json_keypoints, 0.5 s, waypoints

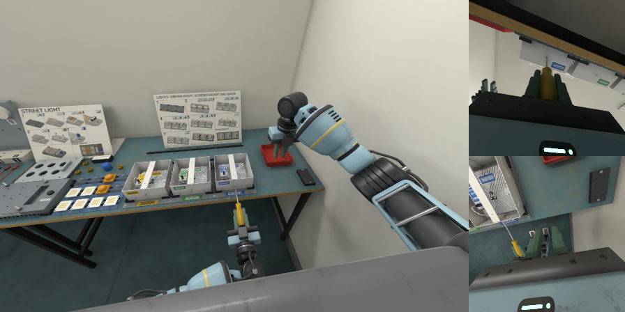R 557 -258 219, 0 1 -100, 0 -100 -1, 20. L 424 -77 45, 100 -1 0, 1 99 -12, 25. Base. Head -8 42. Camera 111 -11 638, 74 -10 -67, -14 -99 0
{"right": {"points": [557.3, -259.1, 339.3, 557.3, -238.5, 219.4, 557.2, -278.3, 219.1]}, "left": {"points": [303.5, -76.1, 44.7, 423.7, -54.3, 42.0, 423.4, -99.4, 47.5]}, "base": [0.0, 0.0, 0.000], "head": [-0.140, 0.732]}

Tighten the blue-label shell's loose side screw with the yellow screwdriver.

{"right": {"points": [558.0, -259.3, 338.1, 557.8, -238.7, 218.2, 557.7, -278.4, 218.0]}, "left": {"points": [307.8, -76.8, 45.8, 427.9, -71.9, 54.0, 427.8, -81.6, 35.9]}, "base": [-0.2, 0.0, 0.000], "head": [-0.141, 0.730]}
